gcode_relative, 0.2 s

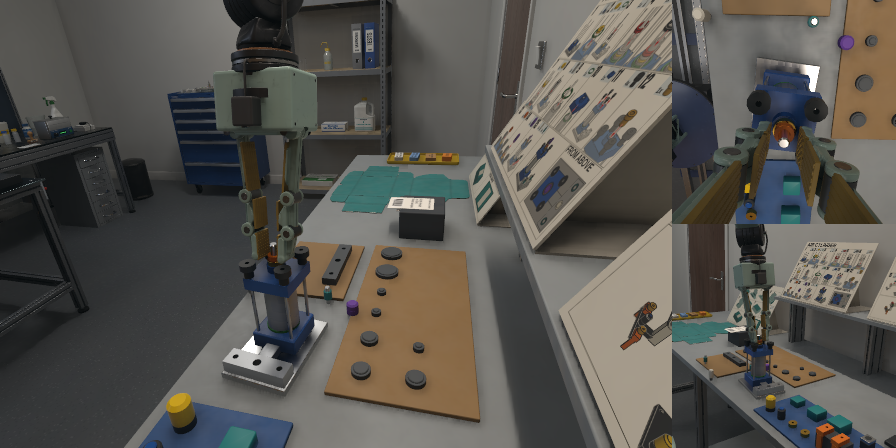R 644 146 989, -7 -19 -98, 89 -45 2, 30. Camera 707 -368 1248, 6 91 -42, 99 -9 -5

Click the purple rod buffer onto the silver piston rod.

G91 G1 X0.0 Y-0.1 Z4.5 A0.0 B0.0 C0.0 S36.3
